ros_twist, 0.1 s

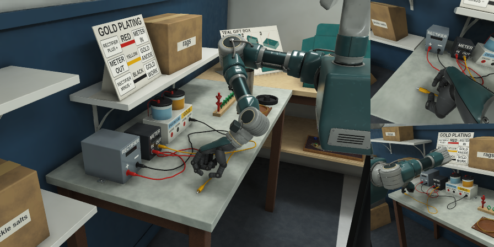R 406 106 32, 10 44 -89, 97 -22 0, 8, tips 17 31 106, 18 64 108, 7 43 74, -10 40 66, -21 39 59. Base. Camera 202 1002 614, 26 -88 -40, -96 -28 -1

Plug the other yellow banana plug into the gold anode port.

twist: {linear: {x: 0.028, y: 0.060, z: -0.089}, angular: {x: 0.00, y: 0.01, z: -0.05}}
gripper: {position: 0.007}
thumb: {thumb_x: 0.000, thumb_y: 0.000, thumb_z: 0.000}
index: {index_x: 0.000, index_y: 0.000, index_z: 0.000}
middle: {middle_x: 0.000, middle_y: 0.000, middle_z: 0.000}
ring: {ring_x: 0.000, ring_y: 0.000, ring_z: 0.000}
little: {little_x: 0.000, little_y: 0.000, little_z: 0.000}
cmd_vel: {linear: {x: 0.000, y: 0.000}, angular: {z: 0.00}}
